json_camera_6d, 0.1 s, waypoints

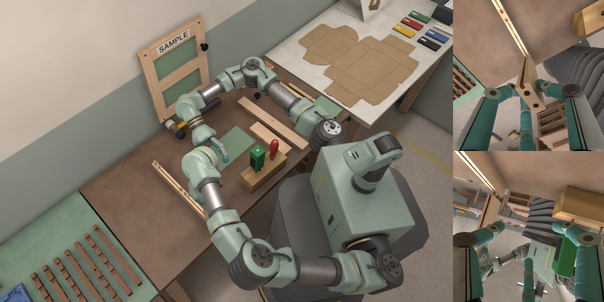R -29 43 1250, 49 87 -2, 87 -49 6, 89, tips 0 -53 147, 45 26 147, -45 26 147. L -62 159 1080, 3 53 85, 72 -60 35, 12, tips 0 21 145, 6 -9 141, -6 -10 141. Base. Camera 1233, -3 -54 -84
{"right": {"position": [-0.029, 0.043, 1.250], "rotation": [-0.042, 0.044, 0.998, 0.868, -0.493, 0.058], "gripper": 0.089, "thumb": [0.000, -0.053, 0.147], "index": [0.045, 0.026, 0.147], "middle": [-0.045, 0.026, 0.147]}, "left": {"position": [-0.062, 0.159, 1.080], "rotation": [-0.692, -0.602, 0.399, 0.722, -0.596, 0.352], "gripper": 0.012, "thumb": [0.000, 0.021, 0.145], "index": [0.006, -0.009, 0.141], "middle": [-0.006, -0.010, 0.141]}, "base": [0.000, 0.000, 0.000]}

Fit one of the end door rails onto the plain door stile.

{"right": {"position": [-0.030, 0.043, 1.250], "rotation": [-0.041, 0.045, 0.998, 0.868, -0.493, 0.058], "gripper": 0.089, "thumb": [0.000, -0.053, 0.147], "index": [0.046, 0.027, 0.147], "middle": [-0.045, 0.026, 0.147]}, "left": {"position": [-0.061, 0.163, 1.085], "rotation": [-0.681, -0.610, 0.406, 0.732, -0.587, 0.346], "gripper": 0.017, "thumb": [0.000, 0.024, 0.146], "index": [0.008, -0.011, 0.142], "middle": [-0.008, -0.011, 0.142]}, "base": [0.000, 0.000, 0.000]}
